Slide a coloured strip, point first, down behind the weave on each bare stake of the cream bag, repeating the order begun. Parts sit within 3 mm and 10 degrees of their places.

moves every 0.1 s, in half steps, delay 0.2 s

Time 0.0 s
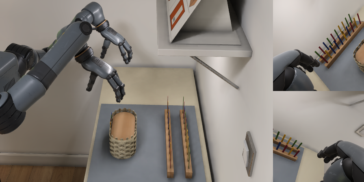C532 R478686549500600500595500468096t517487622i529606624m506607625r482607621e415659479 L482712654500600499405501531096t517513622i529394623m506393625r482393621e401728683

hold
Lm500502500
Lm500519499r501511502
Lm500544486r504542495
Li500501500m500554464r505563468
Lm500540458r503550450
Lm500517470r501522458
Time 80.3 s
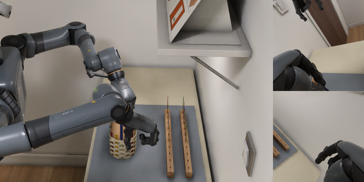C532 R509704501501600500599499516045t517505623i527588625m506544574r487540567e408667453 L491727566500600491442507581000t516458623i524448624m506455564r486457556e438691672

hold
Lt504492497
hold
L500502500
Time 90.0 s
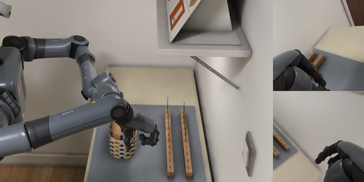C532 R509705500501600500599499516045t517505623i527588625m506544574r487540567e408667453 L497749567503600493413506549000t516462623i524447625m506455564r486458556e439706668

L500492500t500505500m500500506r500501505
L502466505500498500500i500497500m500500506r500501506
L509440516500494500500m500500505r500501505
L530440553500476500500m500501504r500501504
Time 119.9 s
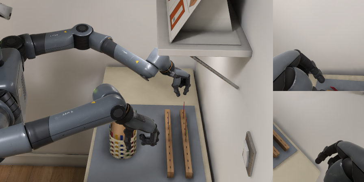C532 R509705500501600500599499516045t517505623i527588625m506544574r487540567e408668453 L554737625508600500418507443005t517469623i525439625m506456575r487460566e447686655

hold
L503504499
L511524500
L522544499
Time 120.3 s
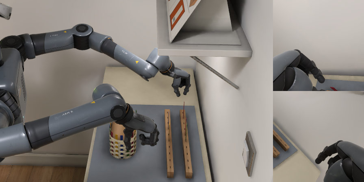C532 R509705500501600500599499516045t517505623i527588625m506544574r487540567e408668454 L554737625509600500418507443005t517469623i525439625m506456575r487460566e448686654

L520552498
L511546500t500498501i500503500
L502530501t500499500i500503499
L500514500t500494499i499507498m500500498r500500498
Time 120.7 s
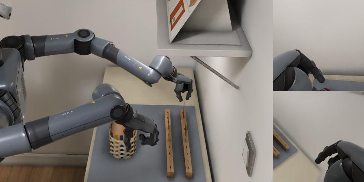C532 R509705500501600500599499516045t517505623i527588625m506544574r487540567e408668454 L558746625508600500418507443005t517469623i525439625m506456575r487460566e449692649

Lt500496500i500504500m500500501r500500501
Lt500496500m500500501r500500501
Lt500497501i500502501
L499500502t500496500i500504500
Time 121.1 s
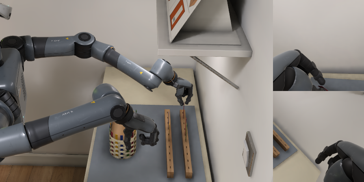C532 R509705500501600500599499516045t517505623i527588625m506544574r487540567e408668454 L558749625509600500418507443000t517464623i524445624m506456575r487460566e449693649

Lt500495500i500505500
L497494501t500497499i500503499
L498468499t501494498i500506497m500500498r500500498
L499436497t501491496i499510495m500500497r500500497e498464506
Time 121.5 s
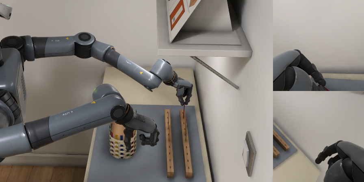C532 R509705500501600500599499516045t517505623i527588625m506544574r487540567e408668454 L558749625509600500418507443000t517461624i524447626m506456575r487460567e449693649

L494398498500494500500t501490497m500500497r500500497e499448502
L482378496500486500500t502491497m500500497r500500497e497440501
L453380488500474500500m500500497r500500497e489436513
L423402483501460503500m500500497r500500497
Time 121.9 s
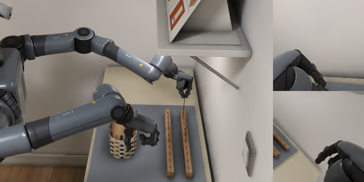C532 R509705500501600500599499516045t517505623i527588625m506544574r487540567e408668454 L557733625509600500420507440000t516459623i524449624m506456572r487460564e449683650

L393436479501454503500m500500497r500500497
L373468474501452503500
L366488472503452503500m500500497r500499497e482474527
L368498472503452503500e481448510
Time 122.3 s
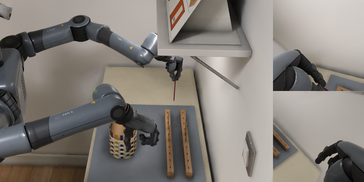C532 R509705500501600500599499516045t517505623i527588625m506544574r487540567e408668454 L539715621510600502441507420000t516459623i524449624m506456568r487460560e445674657

L374508472503458503500m500500497e477436505
L388518475501466503500t503492497r500499499e478436496
L425530484501480503500e484454492
L464536494501492504500e493474491
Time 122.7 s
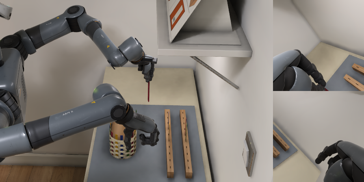C532 R509705500501600500599499516045t517505623i527588625m506544574r487540567e408668454 L511715615509599506469508405000t516459623i524449624m506456565r487459558e440662659

L487528500e498490493
hold
hold
hold
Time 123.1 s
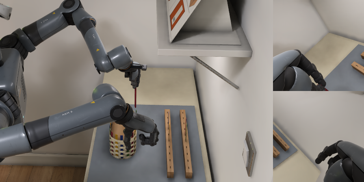C532 R509705500501600500599499516045t517505623i527588625m506544574r487540567e408668454 L504721614507600506474508404000t516459623i524449624m506456564r487458557e439659658

hold
hold
L503508503497500501500e501498498
L503514503496500505500e499494497
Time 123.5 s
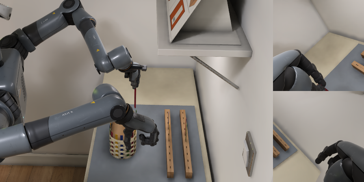C532 R509705500501600500599499516045t517505623i527588625m506544574r487540567e408668454 L504721614507600506474508404000t516459623i524449624m506456564r487458557e439659658

L499516502e499492496
L494514498e500492494
L494512494e499496496
L493512495e501500496
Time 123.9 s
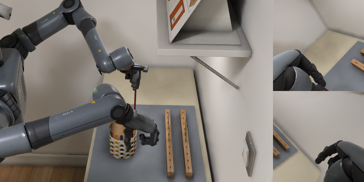C532 R509705500501600500599499516045t517505623i527588625m506544574r487540567e408668454 L504724615505600505474506404000t516459623i524449624m506456564r487458557e439657657

L497516497
L500518500
L499514502
hold
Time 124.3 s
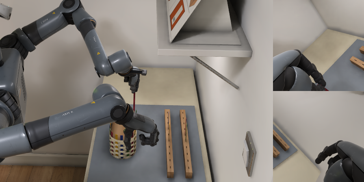C532 R509705500501600500599499516045t517505623i527588625m506544574r487540567e408668454 L503727614505600505474506404000t516459623i524449624m506456564r487458557e439658657

hold
hold
L500518500
L499540502
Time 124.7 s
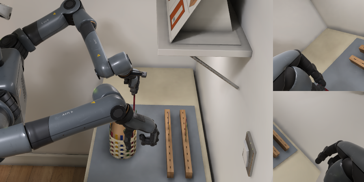C532 R509705500501600500599499516045t517505623i527588625m506544574r487540567e408668454 L503728614505600505474506404000t516459623i524449624m506456564r487458557e439659657

L497560501500498500500
L498570499t503494498i500507497m500499499r500499499
L500568500t501498499i500502499m500500499r500499500
L499554502t500501500i500499500m500501500r500501500e510522495
